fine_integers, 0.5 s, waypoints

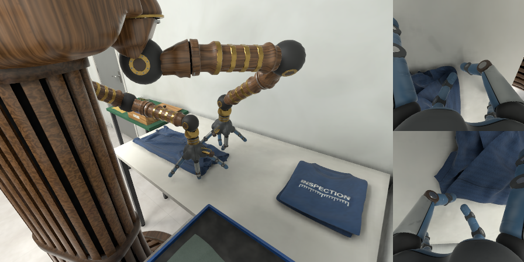R 547 -367 64, 7 10 -99, 86 49 11, 23, tips 0 -21 178, 146 0 158, 0 21 179, -146 0 157. L 319 -291 23, -9 -9 -99, -93 -36 12, 19, tips 0 20 179, 146 0 158, 0 -19 179, -146 0 157. Base. Camera -422 -579 694, 83 31 -47, 31 -95 -8
54726,-36691,6393,15604,27045,1929,2292,0,-2138,17844,14590,0,15757,-45,2114,17858,-14616,-1,15729,31875,-29114,2332,24882,-16994,-296,1916,0,1988,17895,14572,0,15762,11,-1888,17883,-14639,0,15713,0,0,0

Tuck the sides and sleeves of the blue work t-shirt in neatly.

54538,-36403,6265,15695,26908,2042,2305,0,-2147,17845,14598,0,15749,-45,2150,17875,-14649,-1,15692,31362,-29241,2338,24872,-17080,-313,2311,0,2015,17896,14660,0,15745,6,-2379,18005,-14632,0,15693,-1,1,3
